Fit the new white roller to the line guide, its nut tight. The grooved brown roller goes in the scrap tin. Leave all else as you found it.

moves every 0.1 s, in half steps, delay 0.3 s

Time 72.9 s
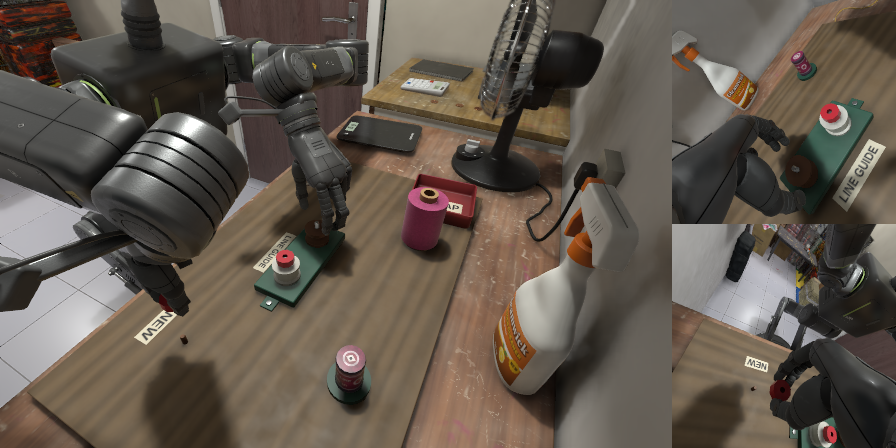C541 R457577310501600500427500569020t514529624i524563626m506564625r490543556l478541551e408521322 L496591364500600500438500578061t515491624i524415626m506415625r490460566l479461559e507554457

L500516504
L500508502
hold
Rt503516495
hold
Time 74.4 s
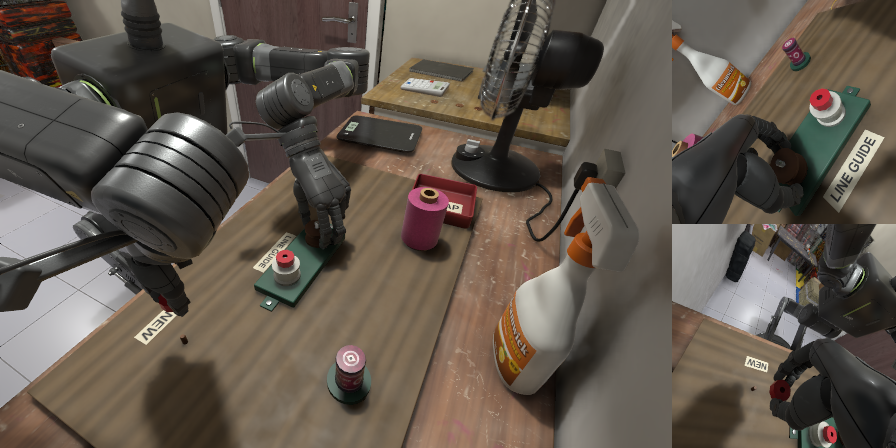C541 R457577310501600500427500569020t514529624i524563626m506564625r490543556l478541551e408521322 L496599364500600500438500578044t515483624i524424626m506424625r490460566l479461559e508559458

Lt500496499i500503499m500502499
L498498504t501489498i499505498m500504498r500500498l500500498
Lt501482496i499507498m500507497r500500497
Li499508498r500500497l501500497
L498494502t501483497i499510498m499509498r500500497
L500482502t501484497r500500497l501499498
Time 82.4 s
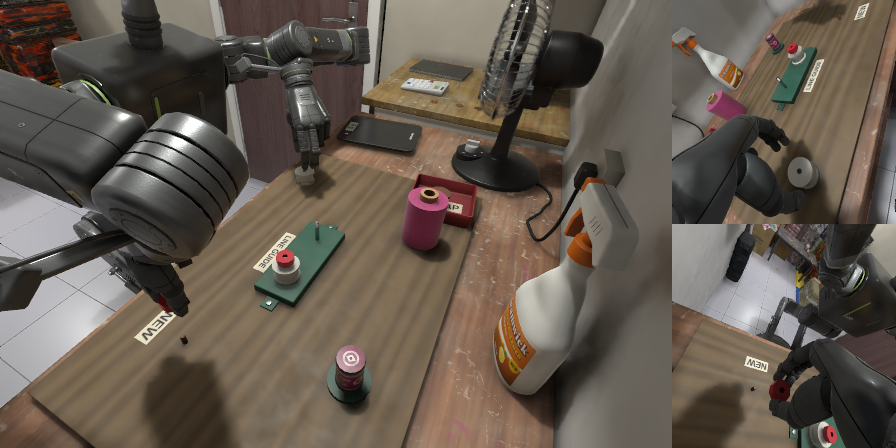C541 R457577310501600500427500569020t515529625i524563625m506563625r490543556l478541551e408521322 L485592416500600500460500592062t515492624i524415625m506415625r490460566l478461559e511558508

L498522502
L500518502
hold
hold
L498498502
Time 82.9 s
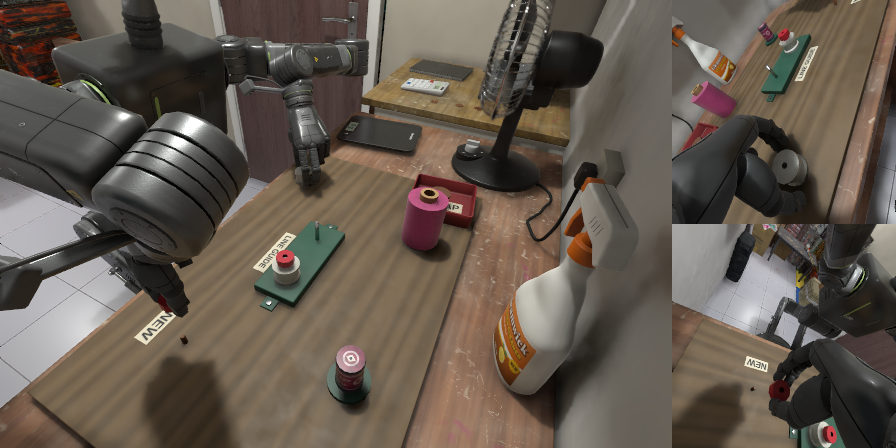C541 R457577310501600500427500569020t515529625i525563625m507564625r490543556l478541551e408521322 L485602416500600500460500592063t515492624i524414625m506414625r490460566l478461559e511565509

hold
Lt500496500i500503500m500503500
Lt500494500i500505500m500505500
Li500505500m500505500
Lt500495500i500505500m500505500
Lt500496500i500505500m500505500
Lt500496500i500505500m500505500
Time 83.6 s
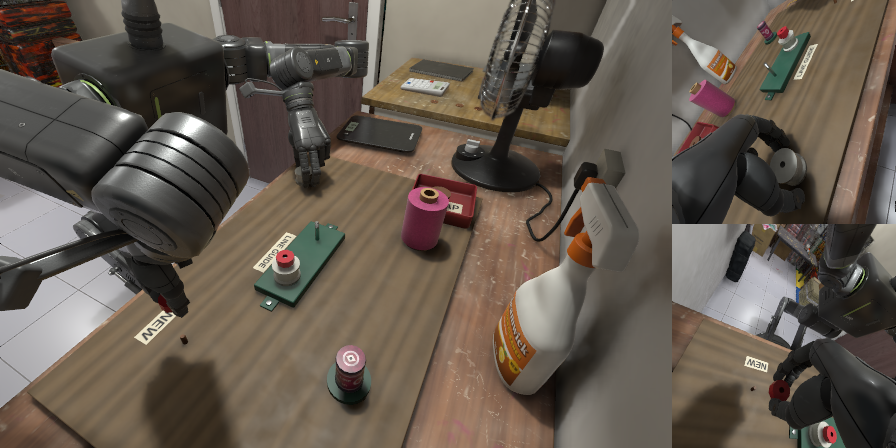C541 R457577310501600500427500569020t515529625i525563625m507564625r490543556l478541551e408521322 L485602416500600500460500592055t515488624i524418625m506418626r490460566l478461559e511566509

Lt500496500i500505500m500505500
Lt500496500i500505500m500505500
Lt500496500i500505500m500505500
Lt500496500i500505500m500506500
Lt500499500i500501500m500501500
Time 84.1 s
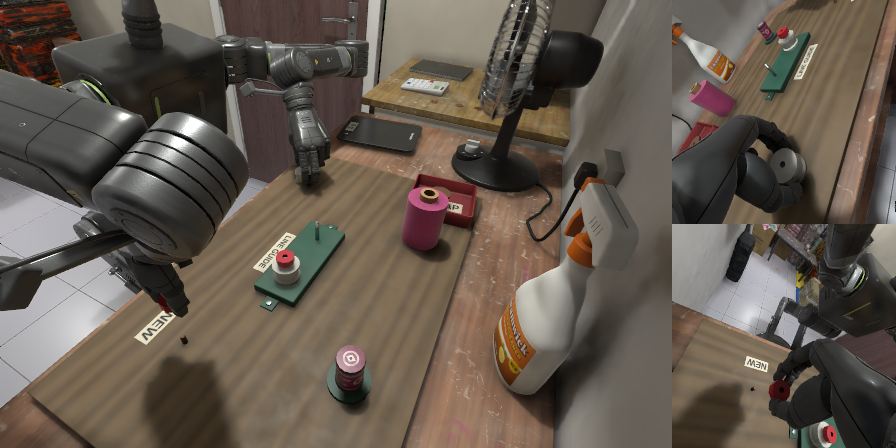C541 R457577310501600500427500569020t515529625i525563625m507564625r490543556l478541551e408521322 L485602416500600500460500592042t515482624i524426625m506425626r490460566l478461559e511566509

Lt501492499i499502500m500503499r500500499l501500499
Lt501485497i499505498m500506497r500500497l501500497
Lt501482496i499508498m500508497
L498496500r500500497l501500497
L498480500t501482496i499509498m500510497r500500497
L500458502l500500498
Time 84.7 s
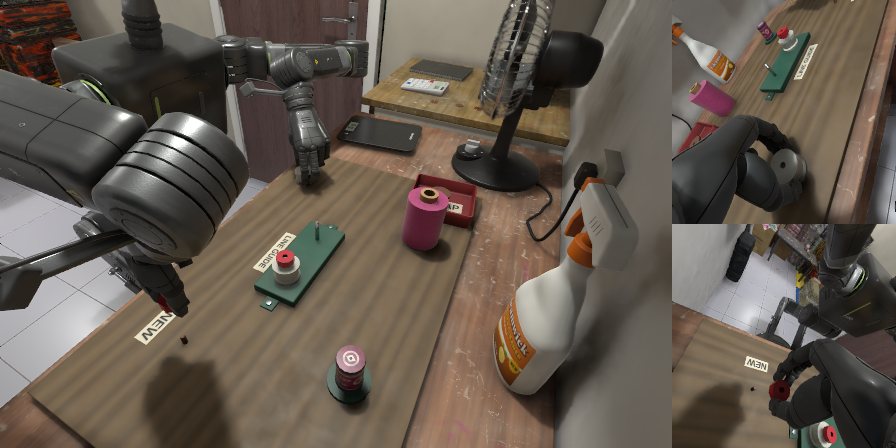C541 R457577310501600500427500569020t515529625i525563625m507564625r490543556l478541551e408521322 L485602416500600500460500592036t515480624i524429625m506428625r490460564l479461557e511566509

L500432500500496500500r500500497l500500498
L499416494500492500500e504446481
L504418469500490500500r500499497l500499498e505442453
L511432440500488500500e508452427
L514460416500488500500e507470407
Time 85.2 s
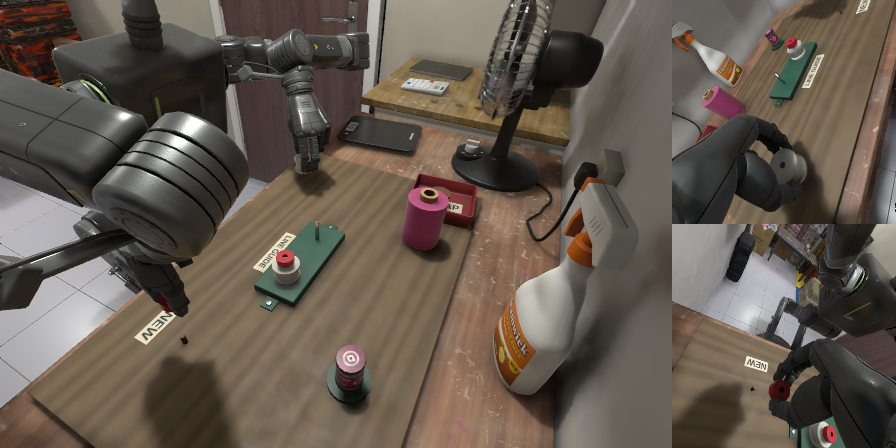C541 R458577310501600500427500569020t515529625i525563625m507564625r490543556l478541551e408521322 L485592416500600500458500591036t515479624i524429625m506428625r490460560l479460554e511561508

L517486405500488500500r500499498l500499499e503482405
L518496399500486500500
L518496399500486498500
L519496401498486498500r499498499l500499499
L519498401498486498500
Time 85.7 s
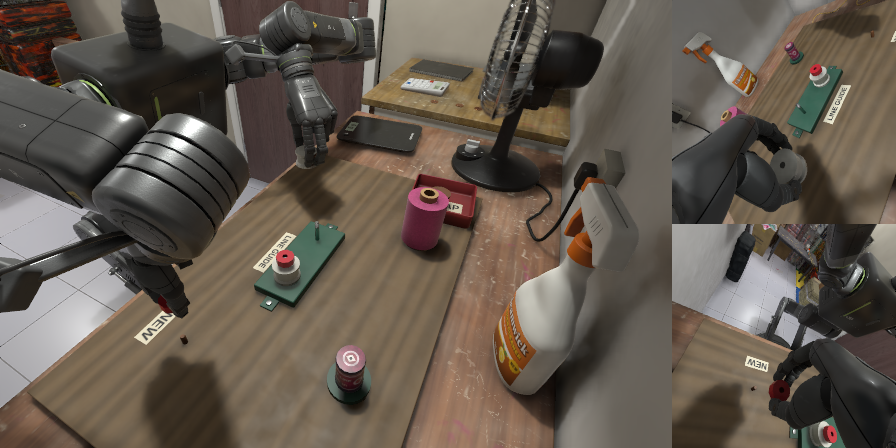C541 R458577310501600500427500569020t515529625i525563625m507564625r490543556l478541551e408521322 L489580396499600500448499586036t515479624i524429625m506428625r490459557l478459552e513550489

L519502405498490498500
L516508416498492498500
L512522446e485506455
L506530479
L502520498
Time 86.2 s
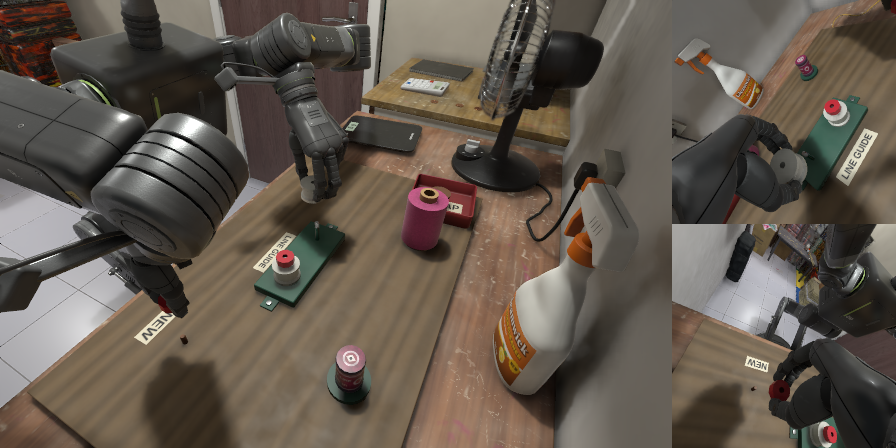C541 R457577310501600500427500569020t515529625i525563625m507564625r490543556l478541551e408521322 L494580369500600501439499579036t515479624i524429625m506428625r490457556l478458551e509548463

hold
hold
hold
L500508502
L500514502
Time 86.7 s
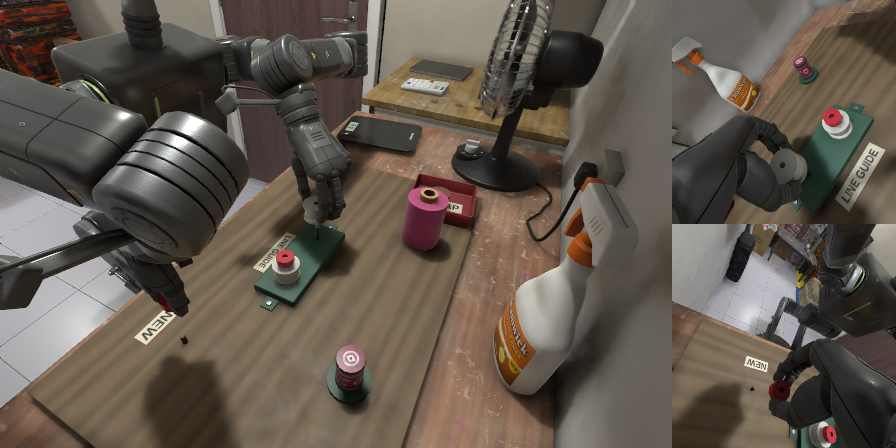C541 R458577310501600500427500569020t515529625i525563625m507564625r490543556l478541551e408521322 L495585364500600500438500578036t515479624i524429625m506428625r490457556l478458551e507550457

L500514504
L498508504
L498508502
L498506502
L498502502
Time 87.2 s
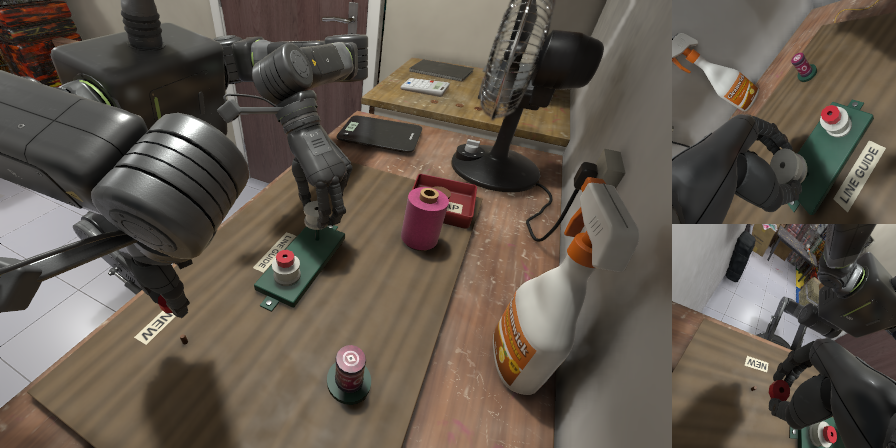C541 R457577310501600500427500569020t515529625i525563625m507564625r490543556l478541551e408521322 L496588364500600500438500578036t515479624i524429625m506428625r489457556l478458551e507551457

hold
hold
L498512502
L498524502
Rt503518494i497490497 L500532504
L500532504
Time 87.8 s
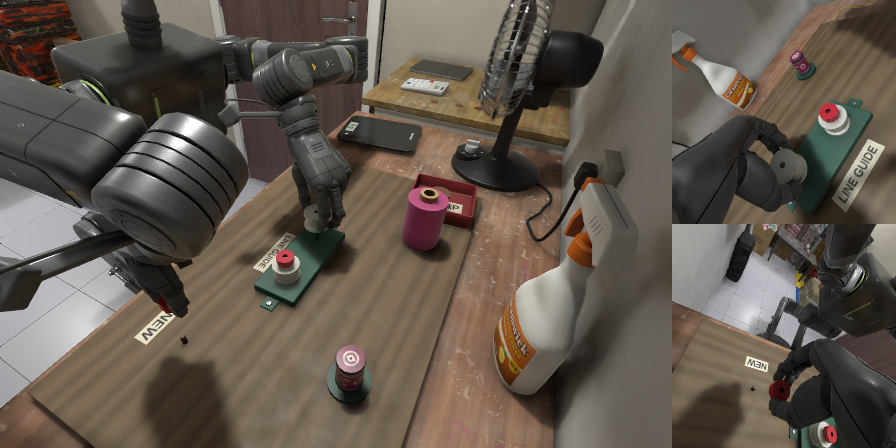C541 R457577310501600500427500569020t515529625i525563625m507564625r490543556l478541551e408521322 L495590363500600500438500578036t515479624i524429625m506428625r489457556l478458551e507552458

L498524502
L498514502
L498506502
hold
hold
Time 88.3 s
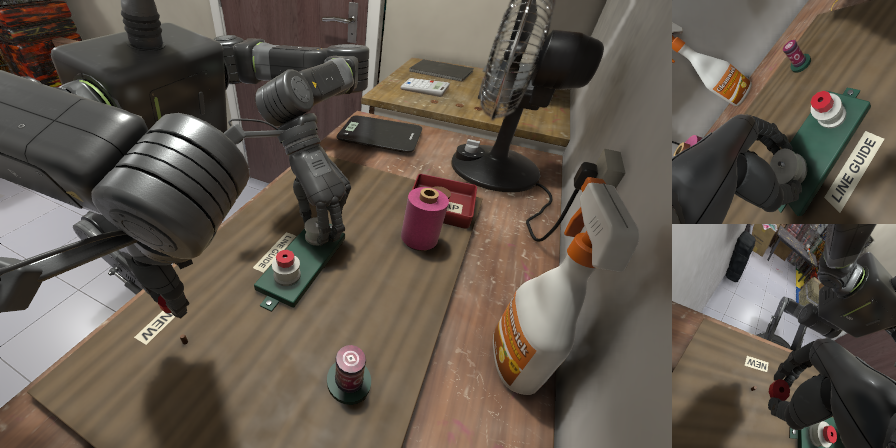C541 R458577310501600500427500569020t517529624i524563626m507564625r490543556l478541551e408521322 L495598364500600500438500578036t515480624i524429625m506428625r489457556l478458551e508557458

Rt500517495
Lt500487497i499506499m500507498
Lt500496500i500502500m500502500
Lt500501500i500499500m500499500
L500500504500502500500t500501500i500499500m500499500
L500498504t500501500i500498500m500498500
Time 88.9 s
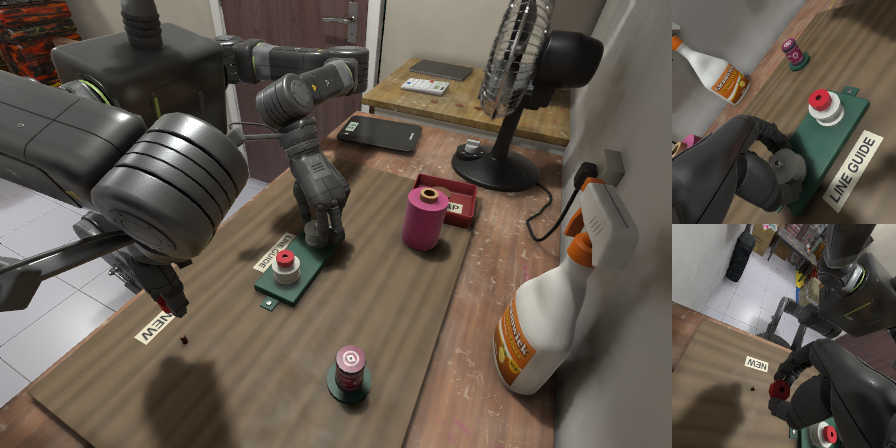C541 R457577310501600500427500569020t516529624i523563626m507564625r490543556l478541551e408521322 L495599363500600500438500578036t515480624i524429625m506428625r489457556l478458551e508558458

L498490502500500500500t500502500i500497500m500498500
L498478502500498500500t500505500i500494500m500493500r500501501l500501501
L498458502t500508500i500491500m500491500r500501502l501503503e496472496
R501496506 L500438504t500506500r500502506l501503504
R508496515 L504418514r500501504l501501505
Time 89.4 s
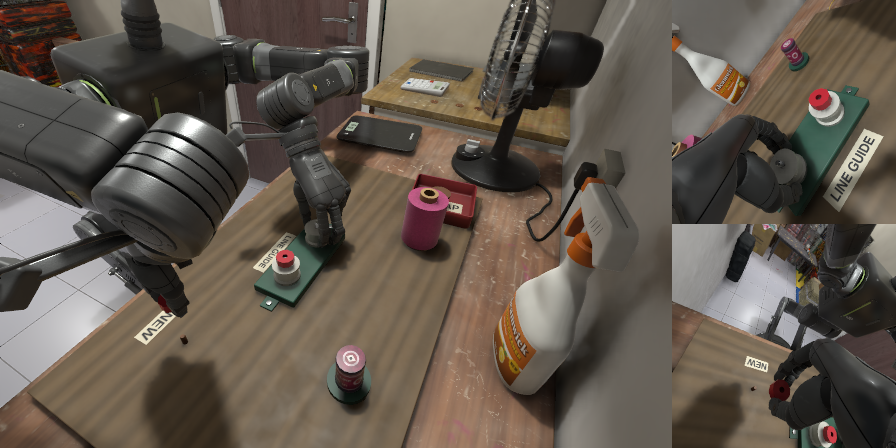C541 R457577310501600500427500569020t516529624i523563626m507564625r490543556l478541551e408521322 L495598364500600500438500579041t515482624i524426625m506426625r489457556l478458551e508558458

R520496530 L507414529r500501506l500500503
R536498550e524518499 L521434560r500501505
R546500569e528526497 L530466589r500501503l500500502
R551500579e540532497 L536486603r500500502
R556498582e545532503 L536490603e517504599
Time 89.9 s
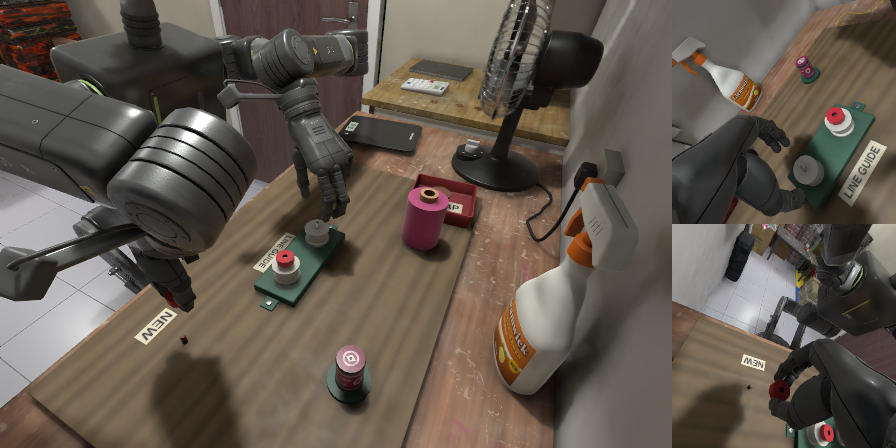C541 R459577311501600500428500569020t516529624i523563626m507564625r490543556l478541551e409521323 L496584365500600500438500578057t515489624i524418625m506417625r490459561l478461556e507548460

R554502582e552526512 L534492601l501500502e512508599
R554500582e555512526 L534492601e504510600
R556500582502500500500e558504535 L534494603e498512603
R558500584e561502543 L536490603
R556502584e562504547 L534492599
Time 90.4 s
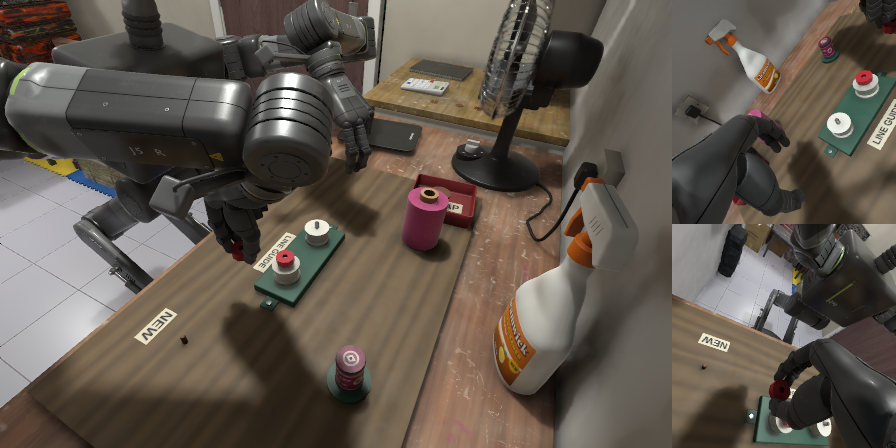C541 R474578333500600500427500569020t516529624i523563626m507564625r490543556l478541551e419528324 L506576392500600499438501578057t515490624i524417625m506417625r490460566l478461558e513548485

R556504580e562516545 L531492593
R549514573e555526538 L524494572
R539528558 L515496547
R522536534 L507496521
R505534509
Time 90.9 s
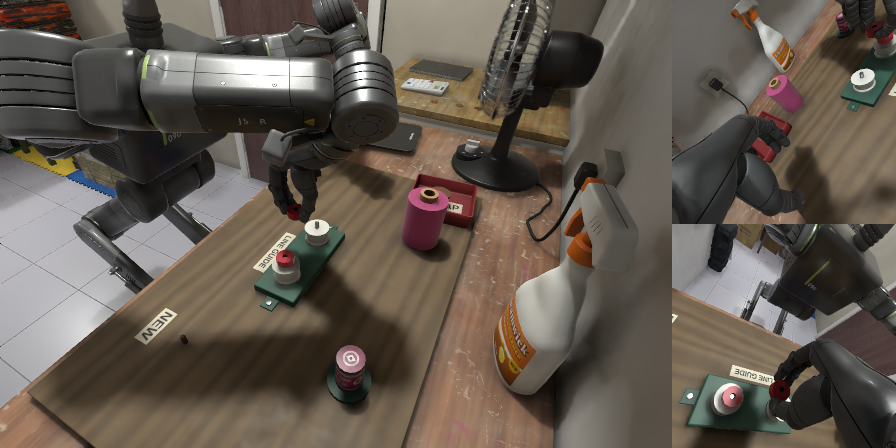C541 R490579355500600500427500569020t516529624i523563626m507564625r490543556l478541551e435529335 L515575419500600499438501578057t515490624i524417625m506417625r490460566l479461559e509552513

R496520498
R496506498t500517495i499490497 L496498498
hold
hold
R498504500
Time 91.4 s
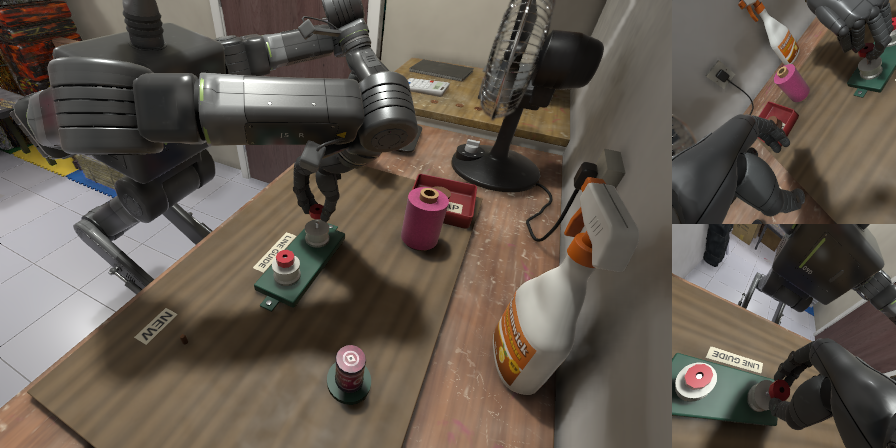C541 R496587364500600500427500569020t516529624i523563626m507564625r490543556l478541551e442535338 L518574425500600500438500578057t515490624i524417625m506417625r490460566l479461559e507553519

R496510500
R496512498
R498508498
R498508500
R496506500
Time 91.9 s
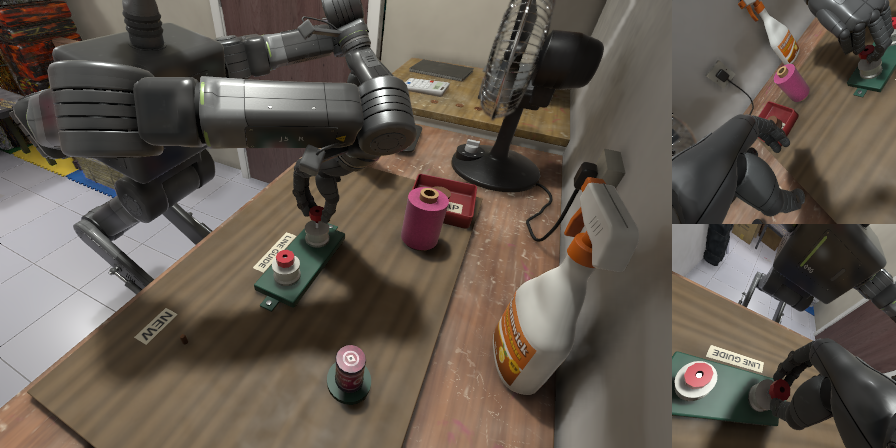C541 R496588364500600500427500569020t514529624i525563626m507564625r490543556l478541551e442536338 L518575426500600500438500578057t515490624i524417625m506417625r490460566l479461559e507553519

R496508500
R496510500t503516495m499492497
R498510498
hold
hold
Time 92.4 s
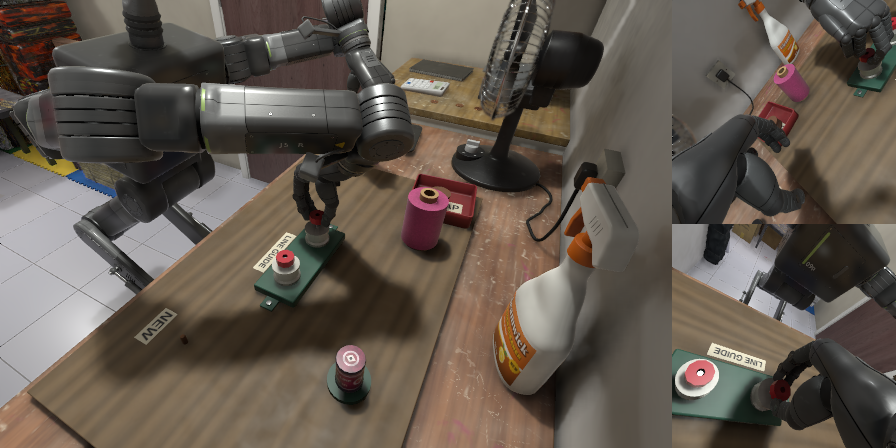C541 R496590364500600500427500569019t514529624i524563626m507564625r490543556l478541551e442537338 L518574426500600500438500578057t515490624i524417625m506417625r490460566l479461559e507553519

R498498498e498494504
R496490498
R496492500
R494496503
R496500502
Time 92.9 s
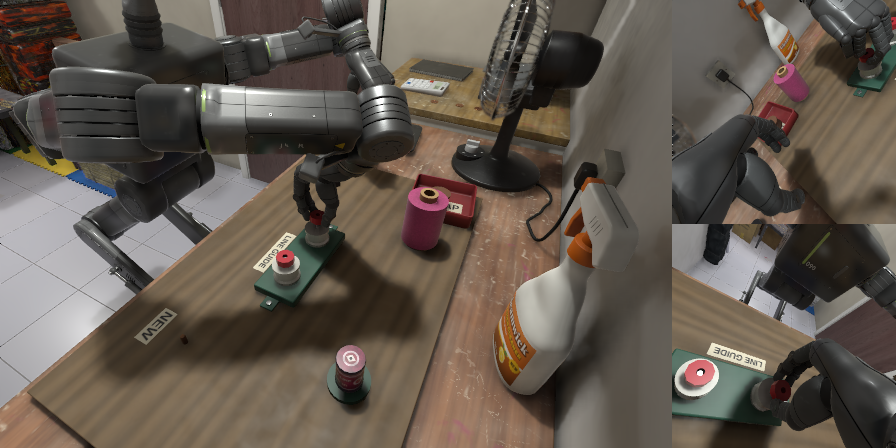C541 R496590364500600500427500569019t514529624i524563625m506564625r490543556l478541551e442536338 L518575426500600500438500578057t515490624i524417625m506417625r490460566l479461559e507553519

R496506500
R496510498
R498510498
Rt504517495i498490497
hold
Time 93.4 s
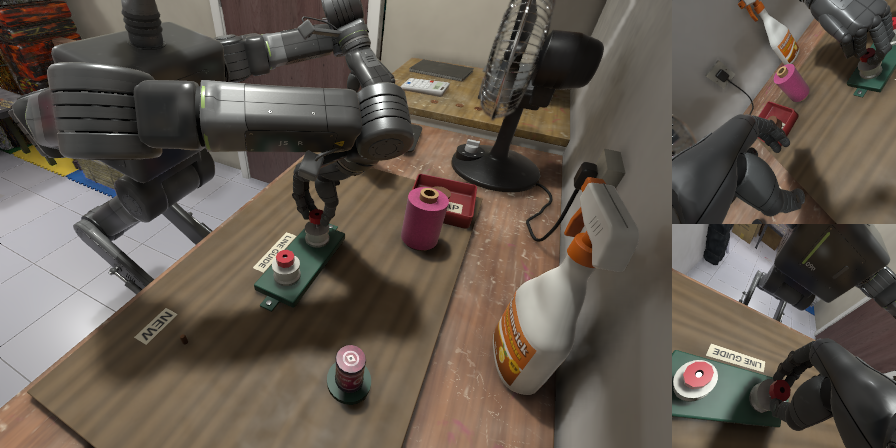C541 R496590364500600500427500569019t515529624i524563626m506563625r490543556l478541551e442536338 L518575426500600500438500578057t515490624i524417625m506417625r490460566l479461559e507553519

hold
R498498498
R498488498
R500490496
R500494496
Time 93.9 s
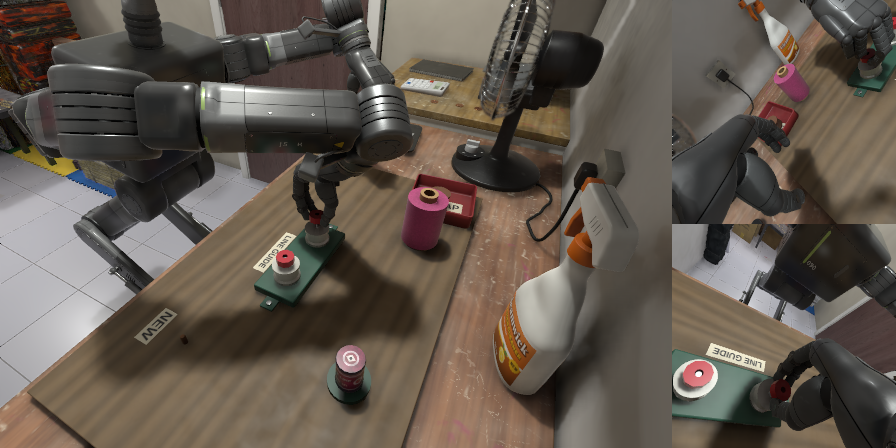C541 R496590364500600500427500569019t515529624i524563626m506564625r490543556l478541551e442536338 L518575426500600500438500578057t515490624i524417625m506417625r490460566l479461559e507553519

R498504498 L496496500
R498508500
R498510500
R498510498
Rt501517496m500494498
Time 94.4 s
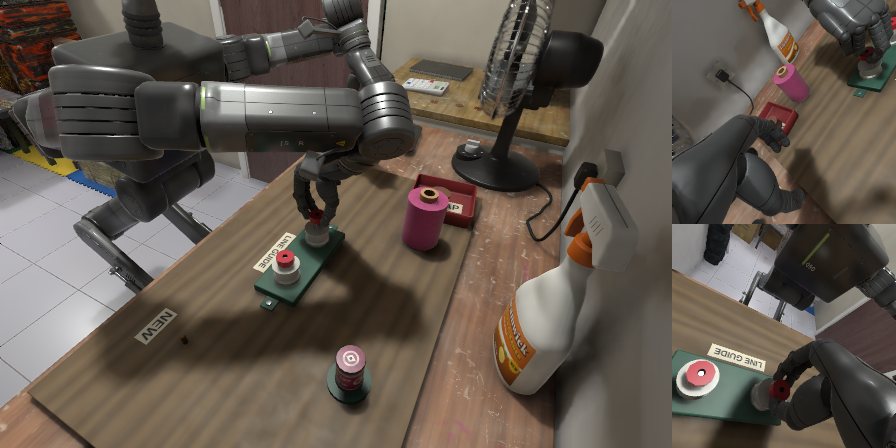C541 R496590364500600500427500569019t516529624i524563626m506563625r490543556l478541551e442536338 L518574426500600500438500578057t515490624i524417625m506417625r490460566l479461559e507553519

hold
hold
R498498498
R498490498e501490506
R496490498
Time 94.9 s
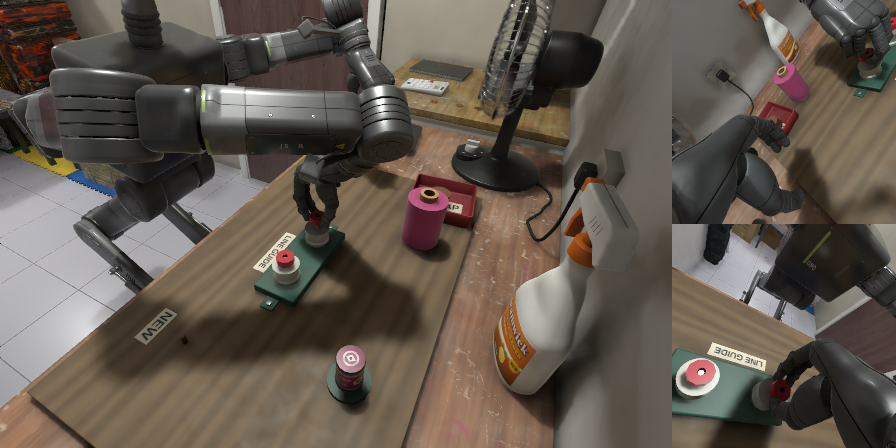C541 R496590364500600501427500569019t516529624i524563626m506563625r490543556l478541551e442537338 L518574426500600500438500578057t515490624i524417625m506417625r490460566l479461559e507553519

R494494501
R494502501
R496508500
R496510500
R498508498
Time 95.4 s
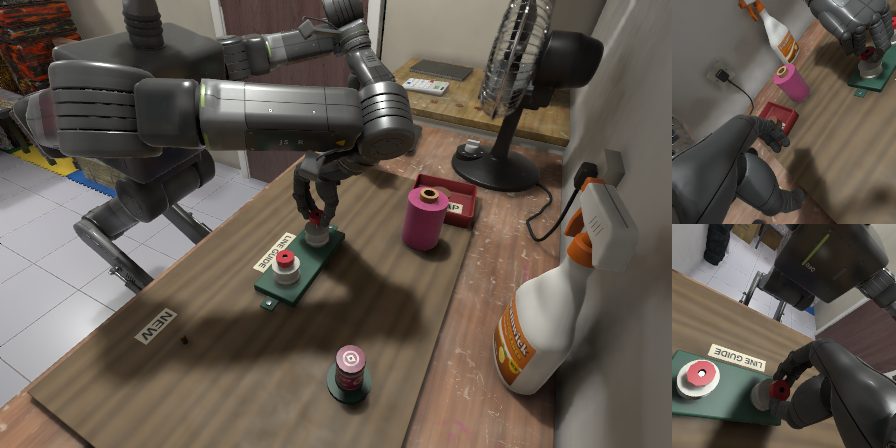C541 R496589364500600500427500569019t516529625i524563626m506563625r490543556l478541551e442535338 L518575426500600500438500578057t515490624i524417625m506417625r490460566l479461559e507553519

R498504498t501517494
hold
hold
R498498498500516500500
R498498498500534500500
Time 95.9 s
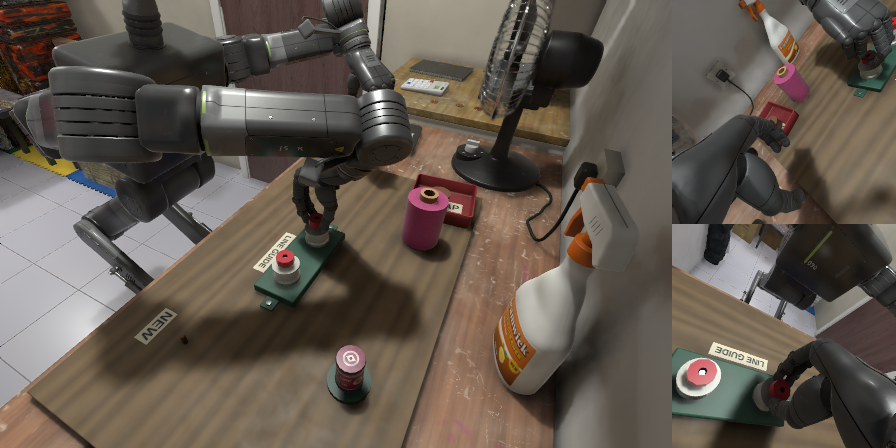C541 R496592364500600500427500569019t515529625i524563626m506564625r490543556l478541551e442536338 L518574426500600500438500578057t515490624i524417625m506417625r490460566l479461559e507553519

R496498498500552500500e469518459
R496498498500568500500e451532441
R496498498500588498500e436534431
R498498498500604498500
R498496498500612500500
